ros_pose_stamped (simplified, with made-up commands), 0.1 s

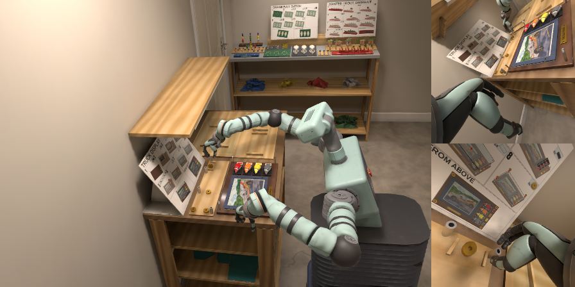R 735 -198 48, 0 -1 -100, 94 -34 0, 23, tips 13 22 104, 20 57 105, 5 58 105. L 481 337 110, 0 0 -100, -82 57 0, 41, tips 13 -2 104, 12 -76 105, 5 -37 62. Base. Camera 295 1300 1085, 22 -82 -53, -97 -20 -10
right_pose: {position: {x: 0.7354, y: -0.1976, z: 0.0479}, orientation: {x: 0.819, y: 0.574, z: -0.001, w: 0.003}}
right_gripper: {position: 0.0232}
right_thumb: {thumb_x: 0.0130, thumb_y: 0.0217, thumb_z: 0.1041}
right_index: {index_x: 0.0196, index_y: 0.0573, index_z: 0.1050}
right_middle: {middle_x: 0.0052, middle_y: 0.0578, middle_z: 0.1047}
left_pose: {position: {x: 0.4805, y: 0.3372, z: 0.1097}, orientation: {x: -0.464, y: 0.886, z: -0.001, w: 0.001}}
left_gripper: {position: 0.0414}
left_thumb: {thumb_x: 0.0126, thumb_y: -0.0023, thumb_z: 0.1044}
left_index: {index_x: 0.0123, index_y: -0.0757, index_z: 0.1053}
left_middle: {middle_x: 0.0055, middle_y: -0.0369, middle_z: 0.0622}
base: {forward: 0.0000, left: 0.0000, turn_left: 0.000}

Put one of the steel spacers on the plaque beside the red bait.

right_pose: {position: {x: 0.7364, y: -0.1983, z: 0.0373}, orientation: {x: 0.819, y: 0.574, z: -0.001, w: 0.003}}
right_gripper: {position: 0.0236}
right_thumb: {thumb_x: 0.0131, thumb_y: 0.0214, thumb_z: 0.1042}
right_index: {index_x: 0.0197, index_y: 0.0570, index_z: 0.1043}
right_middle: {middle_x: 0.0052, middle_y: 0.0580, middle_z: 0.1048}
left_pose: {position: {x: 0.4807, y: 0.3373, z: 0.1097}, orientation: {x: -0.464, y: 0.886, z: -0.001, w: 0.001}}
left_gripper: {position: 0.0416}
left_thumb: {thumb_x: 0.0127, thumb_y: -0.0017, thumb_z: 0.1044}
left_index: {index_x: 0.0122, index_y: -0.0754, index_z: 0.1053}
left_middle: {middle_x: 0.0055, middle_y: -0.0369, middle_z: 0.0623}
